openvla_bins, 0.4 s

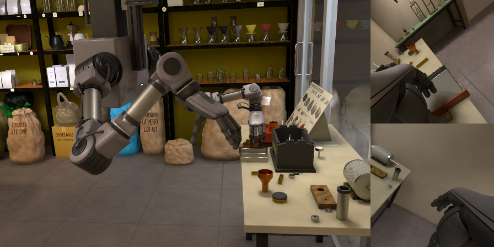R 78 46 976, 5 96 27, 96 3 -28, 96, tips 15 -12 123, 26 105 124, 5 106 125, -16 106 122, -40 102 103. L 337 78 1827, 5 96 27, 13 -27 95, 46, tips 15 -16 124, 23 -77 125, 5 -78 125, -14 -78 122, -35 -78 109. Base. Camera 662, -5 -96 -27

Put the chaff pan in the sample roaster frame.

128 128 128 128 128 128 255 128 128 128 128 128 128 128 128 128 128 128 128 128 128 128 129 128 130 128 139 131 121 128 128 128 128 128 128 128 128 128 128 128 128 128 128 128 128 128 128
